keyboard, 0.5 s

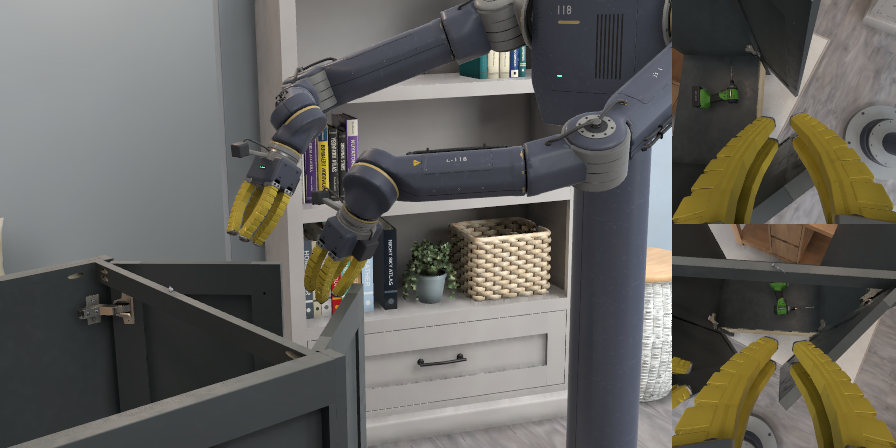R -176 430 1726, -43 83 -35, -60 3 80, 17. L -34 502 1624, -38 86 34, 68 1 73, 17. Camera 1341, -1 23 97, 100 3 0

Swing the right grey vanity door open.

R> a2 f63 s15 i3 e3 l2 x1 L> d82 f1 s20 q3 x1
